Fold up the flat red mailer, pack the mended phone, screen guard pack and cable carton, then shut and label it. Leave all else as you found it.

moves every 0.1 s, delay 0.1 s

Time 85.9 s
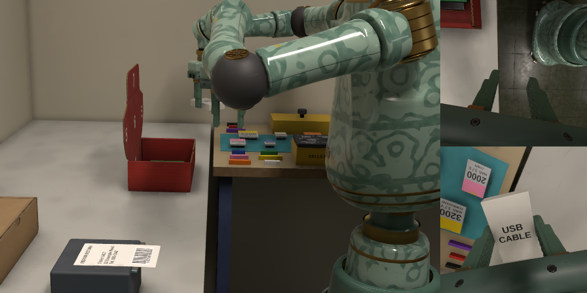C515 R494588699500600500419500442054e563527722 L509573573502599510598500482040e513538498

R485503449500511500500
R485503449499512500500
R486503449499512500500
R486502449500511501500e466502478
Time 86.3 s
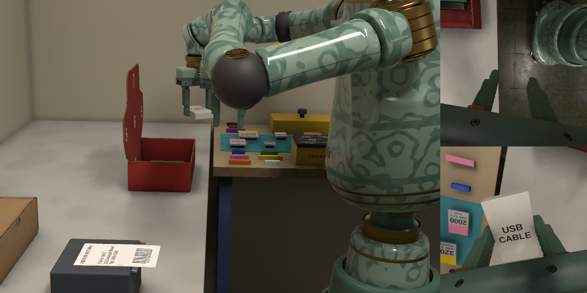C515 R488590677501600500410501457054e549531715 L509573573502599510598500482040e513538498

R486502449500511501500
R485502450500511500500
R485503450500511500500
R485503449500512500500
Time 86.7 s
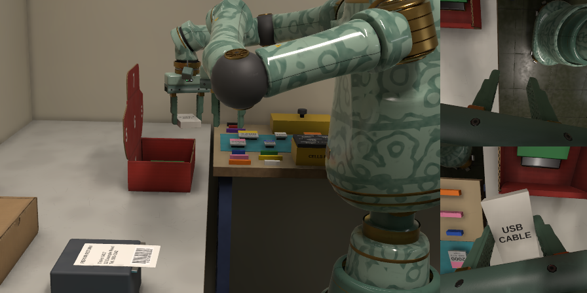C515 R482591654500600500404501473054e534532704 L509573573502599510598500482040e513538498

R486503449499512501500
R486502450499511501500
R486503450500511500500
R486502453500510500500
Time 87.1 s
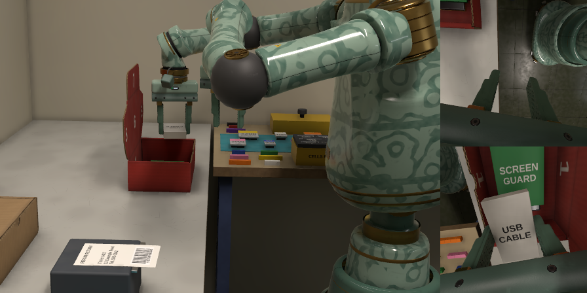C515 R476593632500600500400500490054e521533688 L509573573502599510598500482040e513538498

R492501471499506501500
R498500491
hold
hold
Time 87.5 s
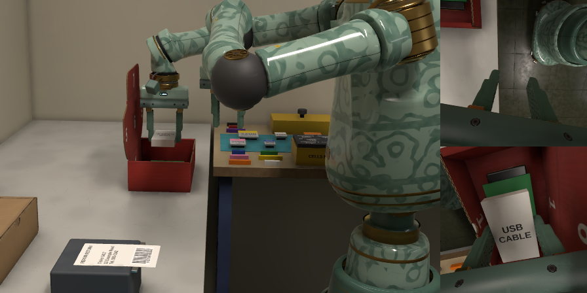C515 R472593618500600500400500500054e516534676 L509573573502599510598500482040e513538498

hold
hold
R501522501
R500542502
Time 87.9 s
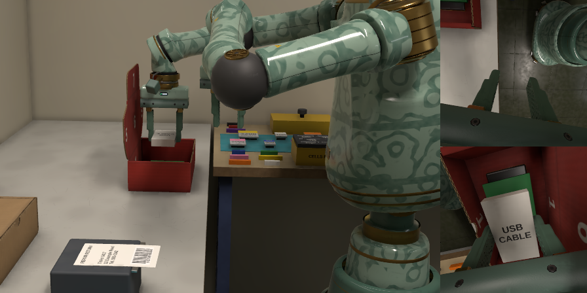C515 R472593618500600499400500500054e516534676 L509573573502599510598500482040e513538498

R500538501
R501524500
R501511499
R501504500501499500511
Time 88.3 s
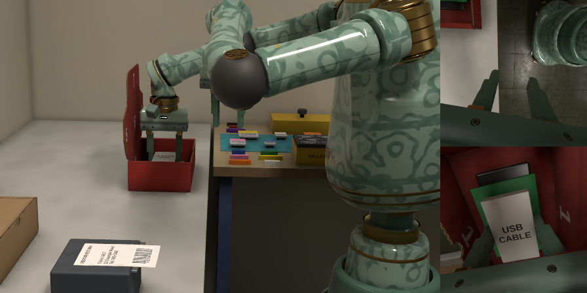C515 R472608619500600499400500500054e517542674 L509573573502599510598500482040e513538498

hold
R500499500500500500500
R500499500
hold
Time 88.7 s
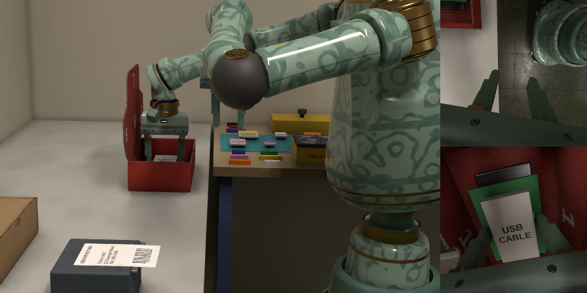C515 R472609619500600500400500499065e517543674 L509573573502599510598500482040e513538498

hold
R501478500 L481497503500498500500
R501457502500500500496 L462494506500496499503
R500454510 L456493507500496499500
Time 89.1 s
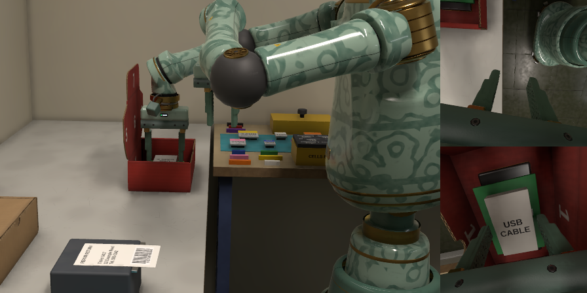C515 R472603619500600500400500499062e517541675 L503572574502599510599500484041e512537499

R501460520499500500494 L456494506500495500500e495498516
R501465531498500500500 L455494506500495500500e494499519
R501469538498500500493 L456494507500496500500e493497521
R501472542498500499500 L455493507500496500500e493495523
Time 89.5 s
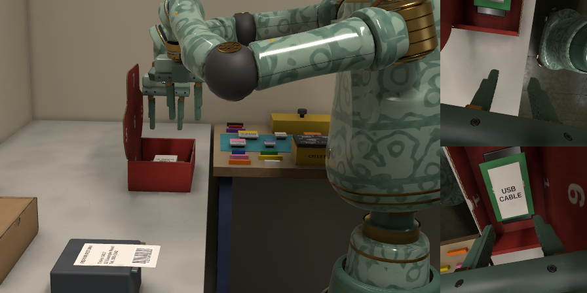C515 R472587629500600498400500499048e519531684 L484570576503599510600498491043e510535506

R500473542498500499496 L455493507500495500500e494494526
R495473539498500500500 L455493507500495501500
R489475536497500499500 L456495507500495501500
R477477530497500498500 L458501505500496501500
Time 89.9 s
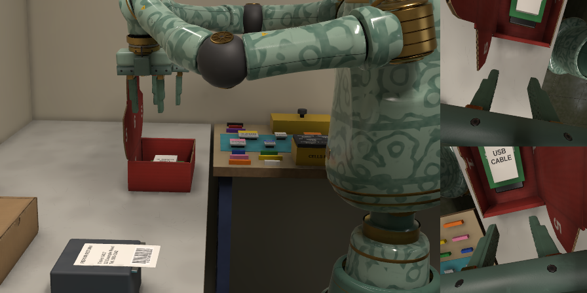C515 R470575647500600494400500499044e525525696 L464567579504599510600497498043e506532518

R467482525497500498500 L464507504
R463490517498500499500 L479506502500499501500
R466500510499500499500
R480502504
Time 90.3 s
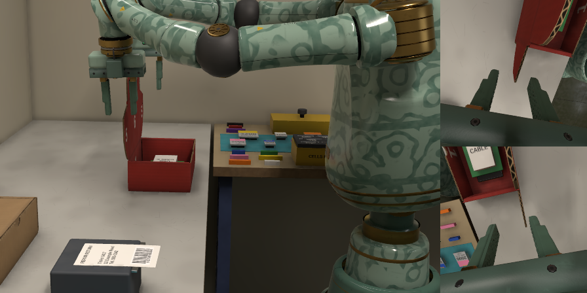C515 R456569657503599490400503499044e522522691 L452569580504599510600496501043e505530530

hold
hold
R500500500
hold
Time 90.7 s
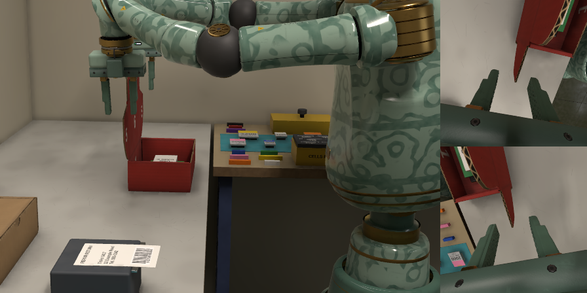C515 R453569657504599490400503499044e519522686 L452569580503599510600497501043e505530530

hold
R502503499500501501496 L502503500500499500497
R503508498500502501486 L504508501500498500487
R503516497 L504516502
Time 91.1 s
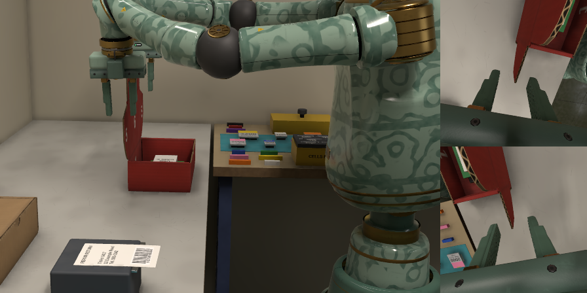C515 R453571657503599490400503500030e519522686 L452570580503599510600497502030e505530530

R501520497500500500470 L502520502500499500470
R500513498 L501513501
R501504499
hold
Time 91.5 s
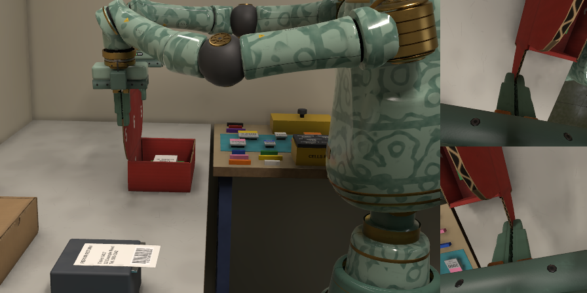C515 R453576656502599490400502501002e519526687 L453575581502599510600497503002e506534530

hold
hold
R500504499500502500500 L500505501500498500500
R504504498500511500500 L504504501500490500500
R508504497500520500500 L508504502500480499500
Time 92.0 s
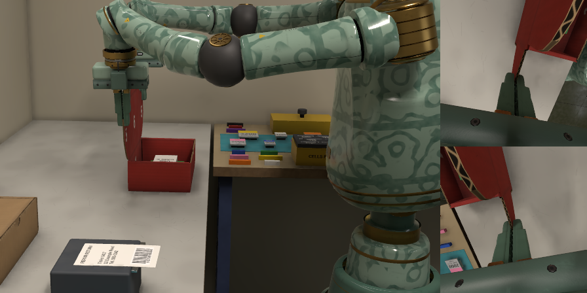C515 R453576656502599490400503502002e520526687 L453575581502599510600498504002e506534529

R510504497500524500500 L510504503500475499500
R510504496500525500500 L510504504500474499500
R509504495500526499500 L510504505500474499500
R509504494500526499500 L509504506500474499500
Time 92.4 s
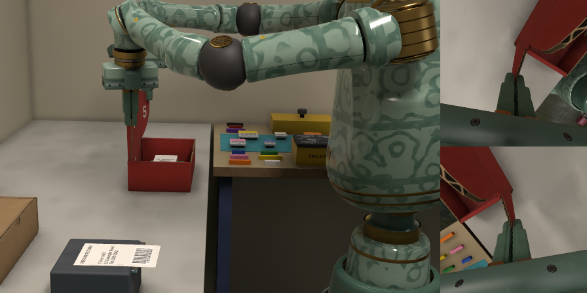C515 R457576656498600491406502535002e523525692 L457575582498600509593499536002e506535524

R509504493500526499500 L508504507500474498500
R508504492500525499500 L508504508500474498500
R507504491500525499500 L507504509500474499500
R507504490500525499500 L506504509500475499500
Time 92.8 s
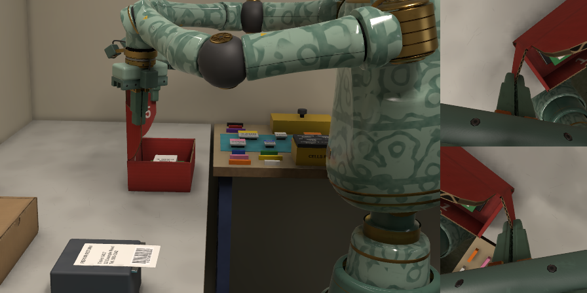C515 R461576653495600492426501568002e525523696 L461575584494600508573499569002e506533523

R506504490500525499500 L506504510500475499500
R506504490500525500500 L505504510500475499500
R505504489500525500500 L505504510500475499500
R504504489500525500500e497492496 L504504511500475499500e500498511
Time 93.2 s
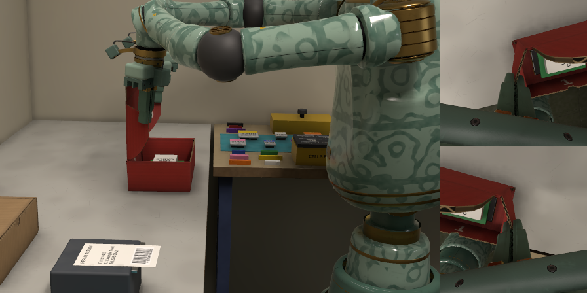C515 R464576649492600495457501590002e525520696 L464575588491600504542500591002e505530524

R504505489500525502500e499492498 L504505511501475501500
R505506489499524504500 L505506511501476503500
R507507490499522506500 L507507510501478506500
R508509492499518509500 L508509508502481509500
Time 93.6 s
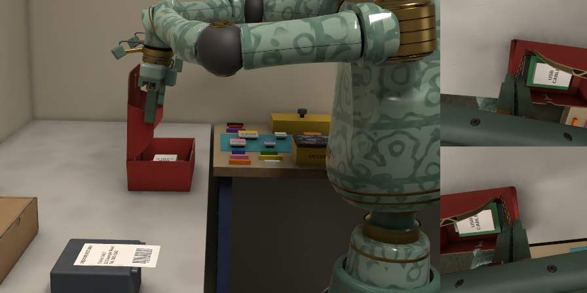C515 R466576645486599499494500600002e525517696 L466576592486599500505500600002e505528528

R511513495499511515500 L510513505502489515500
R514517498500503519500 L513516501501497520500
R515519500500499521500 L515518500500500521500
R514519501501499521500 L514518500499501522500
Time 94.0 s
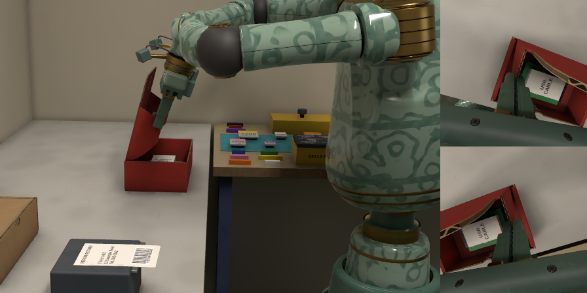C515 R471580643462593501511503599002e531520702 L470580594463593499488497599002e506530525

R513520501502498521500 L513519499498503522500
R512520502503496522500 L511519498497504522500
R510521502503496522500 L510519498497504522500
R508519501503497520500 L508517498498503521500
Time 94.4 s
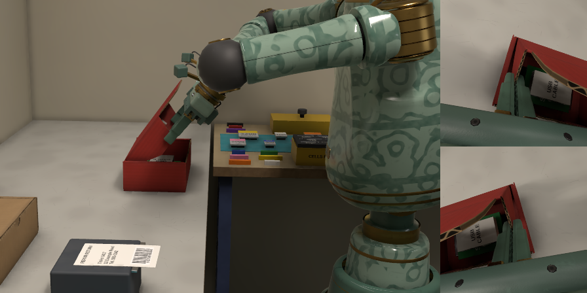C515 R476588644432574501505504600002e539531709 L475588594433574498493496600002e507537524

R506512500502498512500 L505510499499502514500
R503504500500499504500 L502503500
hold
hold
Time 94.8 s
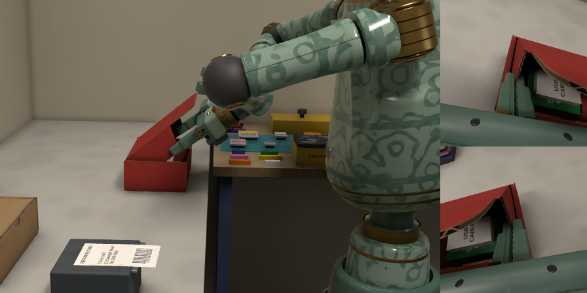C515 R478593644419558500501503600002e543539710 L478593594419559499497497600002e509543525

hold
hold
L501499499498502501524
L501499498496504501500
hold
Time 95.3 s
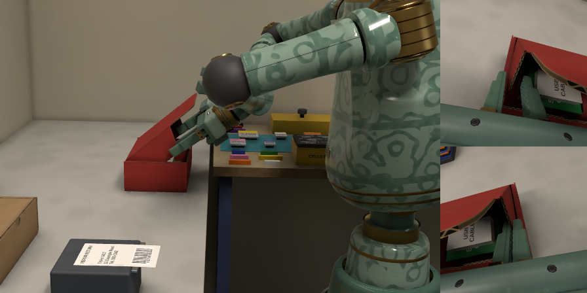C515 R478593644419559500501503600002e543538710 L478593593419559500499499600026e508542525

L502498499499501499500
L511490497501500492500
L519481493505500485500
L515481485514501483500
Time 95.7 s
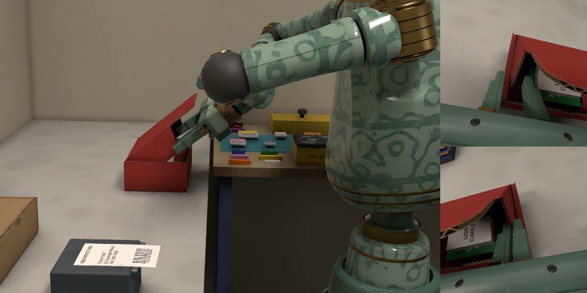C515 R478593644419559500501503600002e543539710 L481590592424565501501499600026e508541524

L506483478521502484497
L502480478522502485500
L505475484518502485486
L512468497507503485500
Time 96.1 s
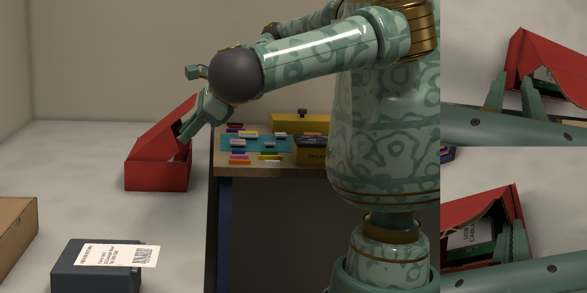C515 R478593644419559500501503600002e543538710 L484581584441577524500470595009e511536502

L517462510496504485493e489458511
R500501500500500500500 L517464521489504487500e483450535
L513470528485503489500
L507479536482502492500
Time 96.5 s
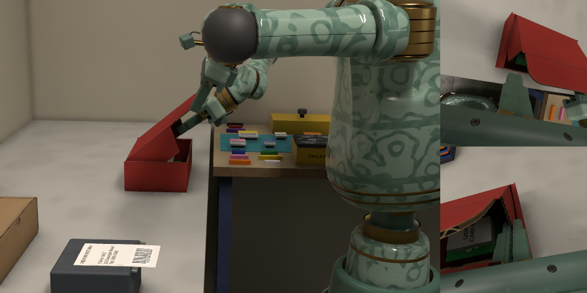C515 R478593644419558500502502600002e543539710 L491566590460589521499476597000e509521503

R500500500 L501486542481501496500
L499494544487500499500
L499499543494500500500
L499503542498500500500e506507545
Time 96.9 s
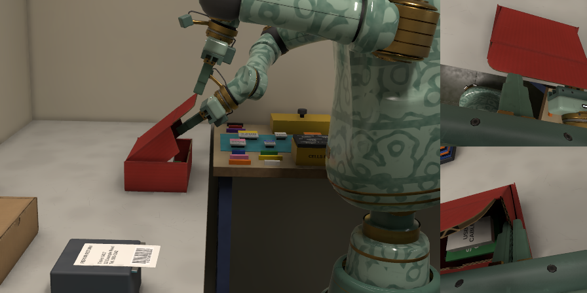C515 R478593644419558500501502600002e543539710 L491561608466594501499499600000e506506532

L499505539
L499504524
hold
hold
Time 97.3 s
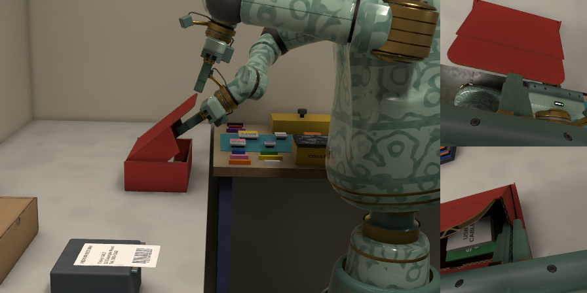C515 R478593644419558500501502600002e543539710 L490563621466594499499501600000e508508549

L500500500
hold
L500500500
L498503501
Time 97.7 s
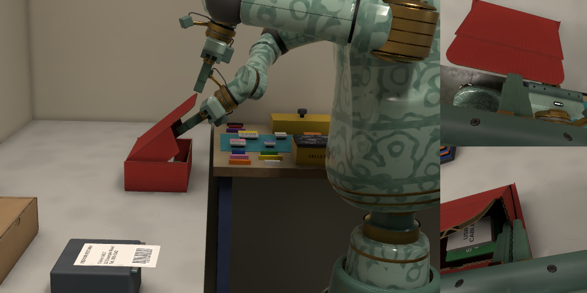C515 R478593644419559500501502600002e543539710 L490563621466594500499500600000e508508549

L497506502
L498507502
R501500500500500500524 L498505500
R502500502502498500500 L499503500
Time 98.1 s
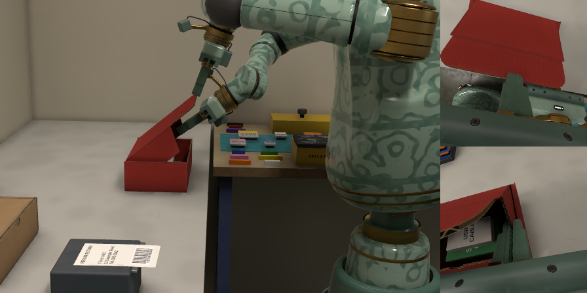C515 R478593644419559500501502600003e543539710 L489565622466594500499500600000e508510550

R503500504504497500500
R503499503
R503498502500499498500e501493503
R511489505497499491500e507481509
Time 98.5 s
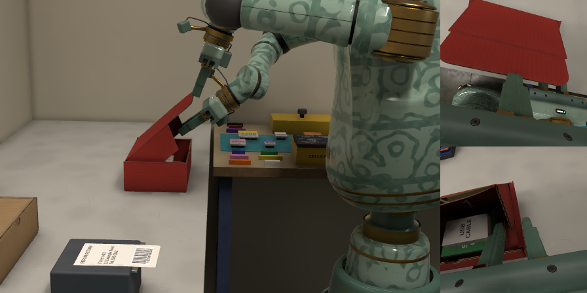C515 R479593645419559499499499600026e544538711 L489566622466594500499500600000e508510550

R519481510492499484500
R516479519481498480500
R504482526472496480492
R484488520479487487500
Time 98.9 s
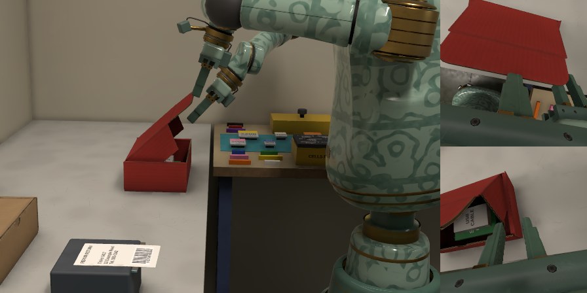C515 R485586652436575484498519598026e553527718 L489566622466594500499500600000e508510550

R466497509492477495491
R455507501502471500500
R452512496508468503493
R455514491510466504500
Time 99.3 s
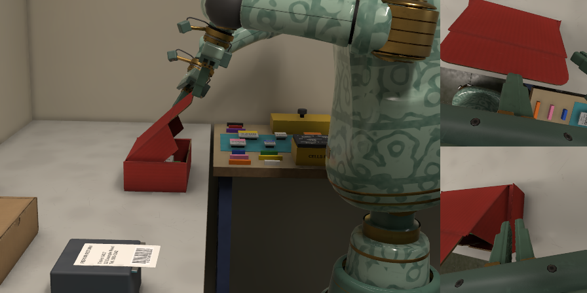C515 R470587655453578458466528590000e554522719 L489566622466594500499500600000e508510550

R459514485510464504500
R467515476510463504500
R475516467511462504500
R480517463512461504500
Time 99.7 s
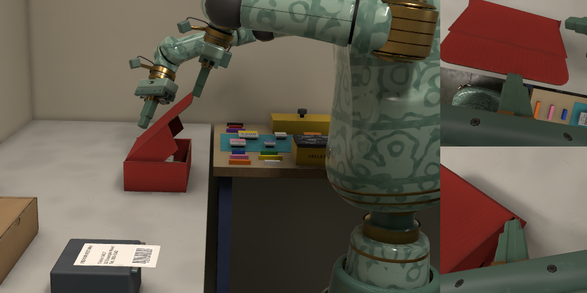C515 R453593646474582449423514562000e534528705 L489566622466594500499500600000e508510550

R484518462511462504500
R492522459510466504500e469511443
R500524457509472504500e476509449
R506518465507481502500
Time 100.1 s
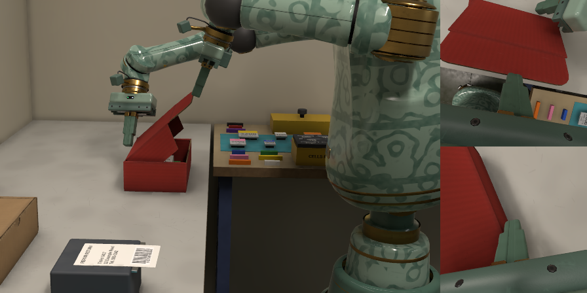C515 R448602629495588454401502514000e518535680 L489566622466594500499500600000e508510550

R510512476504489501500 L500501499500500501500
R510508487 L501502500500500507500
R507506494501498500500 L500506500500500512500
L502511499500500511500
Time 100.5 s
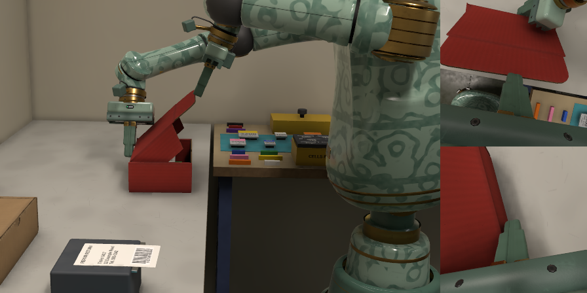C515 R450604621500591458400499500000e515536671 L490566622459591500499500600000e508509550

L505515499500500507500
L505518499500500504500
L504521499500500503500
L501525499
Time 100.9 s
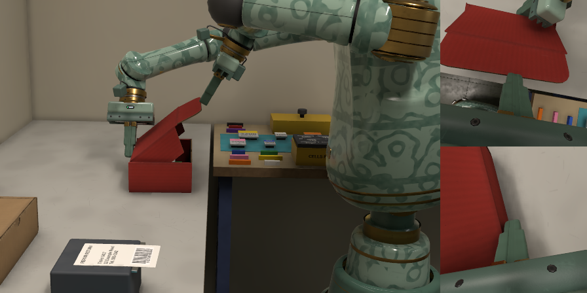C515 R450605621500591458400499499000e514536671 L494571622451587500499500600000e509510552

L498528498
L493528498
R503506498 L491525499500500500500
L489520499500500496500
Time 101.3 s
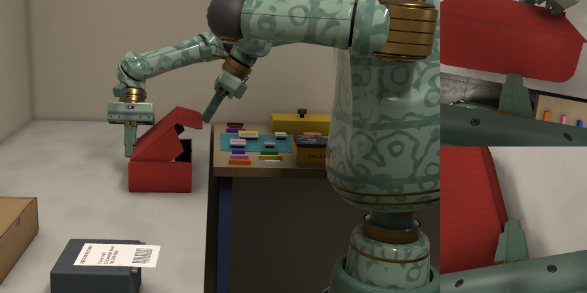C515 R450605620500591458400500499000e514536671 L494582622450587500499500600000e509516553

L487514499500500493500
L486510499500500491500
L486508499500500492500
R503509498 L486506499500500495500
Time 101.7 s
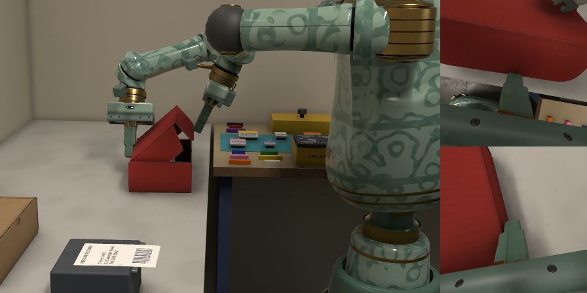C515 R450605620500591458400500499000e514536671 L489588622460592500500500600000e508522551

R503513498 L487506500
R503516498 L492509500
R503519498 L498511500
R503522498 L501512500
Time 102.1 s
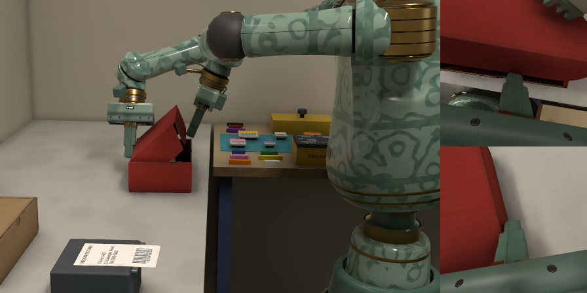C515 R450605620500591458400500499000e514536670 L486591622463593500500500600000e509525551

R503525498 L501511500
R502522498 L501508500
R502520499 L502505499
R502518499 L503501499
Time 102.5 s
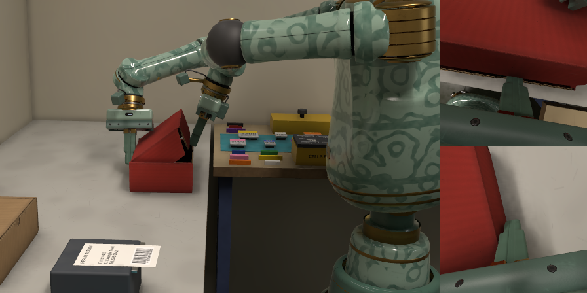C515 R451609620503591460400503498000e514539667 L488596622463593500500500600000e509529551

R502517499 L504498500
R502516499 L509494500
L513489500
L511481500
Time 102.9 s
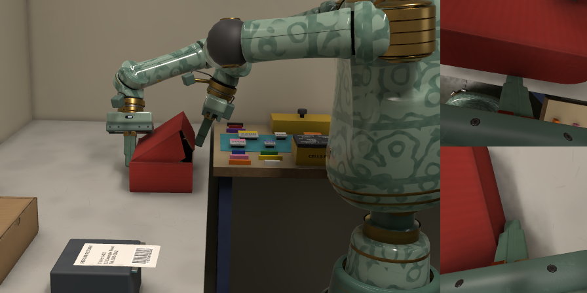C515 R451611620503592460400503498000e514539666 L492595622463593500499500600000e509528551

L506476500
L500482500
hold
hold
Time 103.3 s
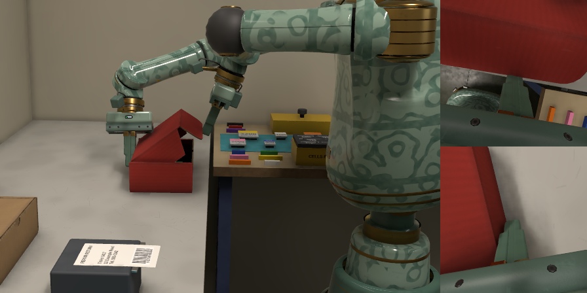C515 R451611620504592460400504498000e514539665 L495589622463593500500500600000e508523551

hold
R500508498496500504500 L499496499500498502500
R498502498496498504500 L502494498500496503500
R498502499497499505500 L507490499
L510485500499499502500
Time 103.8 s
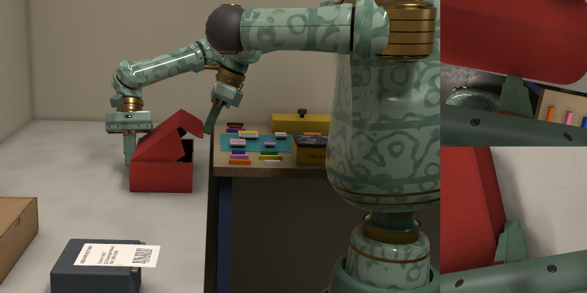C515 R451610620506591460400504496000e513539664 L496588621462592499497499600000e508522552

L505483500499500503500e501489502
L495484500500500505500
L487493499500500506500
L482503499500500506500
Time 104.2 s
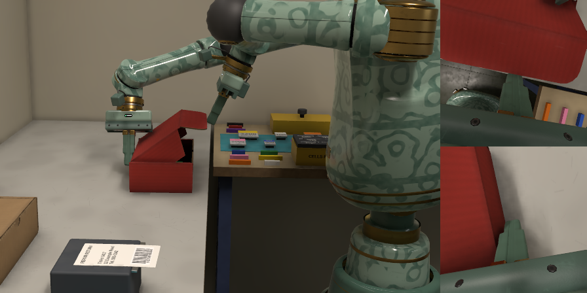C515 R450609620503591459400502496000e514539665 L498581621458591499496500600000e509517553

L483510500
L487512500
R502508500498501503500 L488512499500499498500
L487511499500499495500
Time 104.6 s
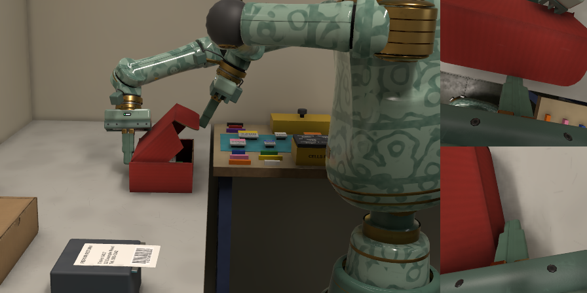C515 R450609620505591459400503495000e513539664 L492585621454589499496500600000e509520552

L486509500500500494500
L486506500500500495500
L487503500
L487500500500500500500
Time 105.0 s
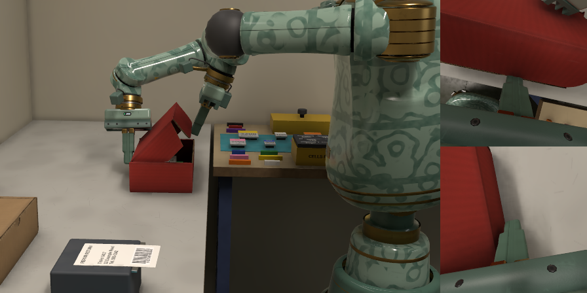C515 R450609620505591459400503495000e513539664 L488589621462593499496500600000e508524551

L491499500
hold
hold
L500497500500500492500
